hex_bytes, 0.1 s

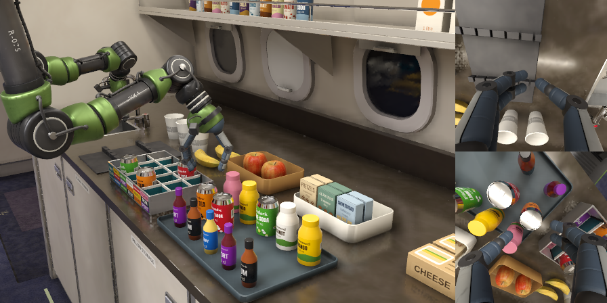R -58 431 1156, 0 100 0, -97 0 22, 58, tips 0 -38 145, 12 37 147, -12 38 146. L -388 452 1712, 0 100 0, -52 0 85, 12, tips 0 15 145, 12 -14 147, -12 -14 146. Base. Camera 579, 0 32 95, 100 1 0

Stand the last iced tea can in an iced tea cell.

8127FD83A800800800889800800800800800800800800800800800800800800800E77800800800800800800800800800800800800
